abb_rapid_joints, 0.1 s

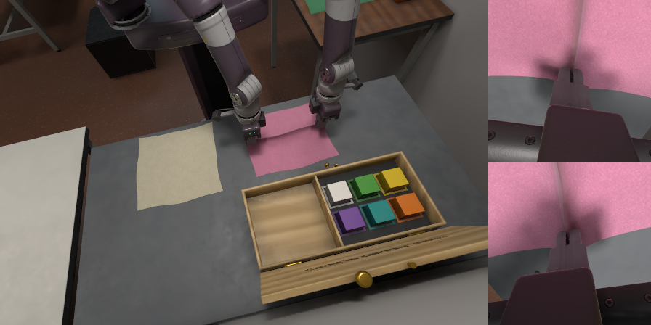R joints -37 55 27 74 -1 24 -50, 407 75 811, 0 -1 -100, 100 -4 0, 2. L joints 18 44 36 88 -1 11 -110, 408 306 811, 0 0 -100, -100 4 0, 2. Torso joints 765. Base. Camera 837 27 1475, -47 1 -88, 21 97 -10
T_ROB_R: MoveAbsJ [-37.4,54.5,27.4,73.8,-0.8,24.4,-49.6], vmax, fine, tool0;
T_ROB_R: g_MoveTo 2.0;
T_ROB_L: MoveAbsJ [18.4,44.5,36.0,87.7,-1.1,11.3,-109.8], vmax, fine, tool0;
T_ROB_L: g_MoveTo 2.0;
Set_torso [765.3];
Set_base [0.0,0.0,0.0];

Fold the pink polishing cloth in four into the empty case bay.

T_ROB_R: MoveAbsJ [-38.0,47.4,27.8,79.0,-0.7,26.1,-49.2], vmax, fine, tool0;
T_ROB_R: g_MoveTo 0.0;
T_ROB_L: MoveAbsJ [18.7,37.1,35.8,93.3,-1.0,13.6,-110.2], vmax, fine, tool0;
T_ROB_L: g_MoveTo 0.0;
Set_base [-0.1,-0.1,0.0];
